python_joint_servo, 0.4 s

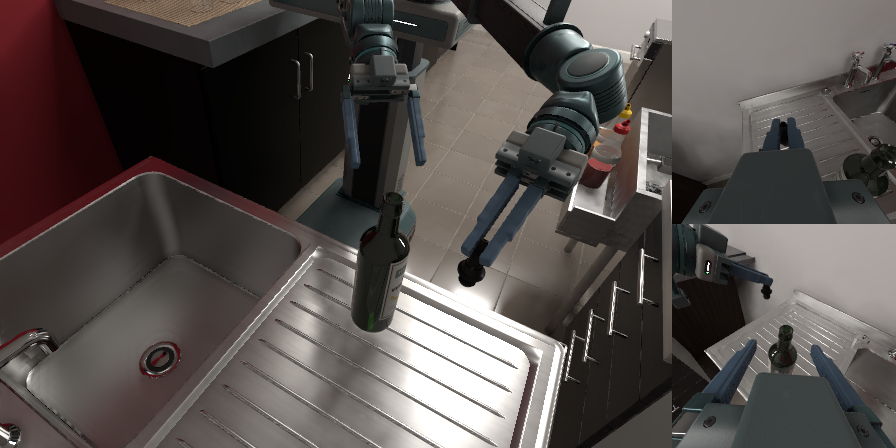R joints -38 153 190 0 -30 0, 802 415 1187, 69 53 -50, 61 -79 0, 80. L joints 34 180 209 55 -50 -69, 917 574 1200, 88 -17 -44, -21 -98 -5, 9. Torso joints 818. Camera 1245 578 1501, -64 -34 -69, -51 86 4
right.servo_j([-0.662, 0.153, 0.190, -0.006, -0.519, 0.002])
right.gripper.move(0.080)
left.servo_j([0.593, 0.180, 0.209, 0.958, -0.877, -1.210])
left.gripper.move(0.009)
torso.move(0.818)

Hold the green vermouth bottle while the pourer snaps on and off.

right.servo_j([-0.656, 0.158, 0.195, 0.037, -0.552, -0.043])
right.gripper.move(0.074)
left.servo_j([0.591, 0.178, 0.206, 1.003, -0.883, -1.245])
left.gripper.move(0.000)
